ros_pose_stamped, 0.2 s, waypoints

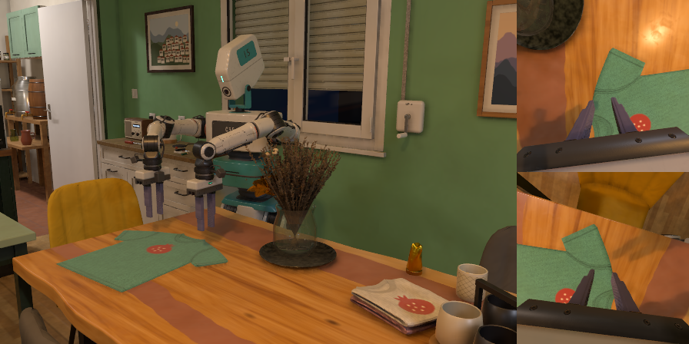R 598 -26 847, 0 0 -100, -100 7 0, 40. L 616 232 847, 0 0 -100, 100 -7 0, 40. Base. Camera 1809 1197 1342, -83 -52 -20, -53 85 0
right_pose: {position: {x: 0.5980, y: -0.0256, z: 0.8474}, orientation: {x: -0.682, y: 0.731, z: 0.002, w: 0.000}}
right_gripper: {position: 0.0401}
left_pose: {position: {x: 0.6158, y: 0.2319, z: 0.8468}, orientation: {x: -0.733, y: -0.680, z: 0.001, w: 0.002}}
left_gripper: {position: 0.0401}
base: {forward: 0.0000, left: 0.0000, turn_left: 0.000}

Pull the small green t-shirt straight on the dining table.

right_pose: {position: {x: 0.5989, y: -0.0253, z: 0.8184}, orientation: {x: -0.682, y: 0.731, z: 0.001, w: 0.001}}
left_pose: {position: {x: 0.6176, y: 0.2365, z: 0.8188}, orientation: {x: -0.733, y: -0.680, z: 0.000, w: 0.001}}
